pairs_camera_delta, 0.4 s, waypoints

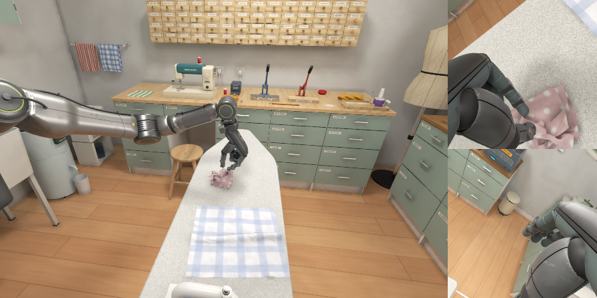R 53 -186 136, -1 88 48, 99 8 -11, 114, tips 18 -13 147, 25 124 148, 5 125 149, -15 125 145, -33 123 122. L 12 70 947, -45 75 48, -89 -44 -15, 3, tips 18 -41 148, 19 -71 149, 8 -52 88, -12 -48 78, -25 -47 71. Camera 1469, 1 -88 -48

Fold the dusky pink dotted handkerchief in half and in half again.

R: position x=-1 y=-1 z=+0 rotation rx=+0.0 ry=+0.1 rz=-0.1 | L: position x=+8 y=-14 z=+13 rotation rx=-0.9 ry=+4.5 rz=-27.9 grip=+1 thumb thumb_x=+0 thumb_y=+0 thumb_z=+0 index index_x=+0 index_y=-1 index_z=+0 middle middle_x=+0 middle_y=+0 middle_z=+0 ring ring_x=+0 ring_y=+0 ring_z=+0 little little_x=+0 little_y=+0 little_z=+0
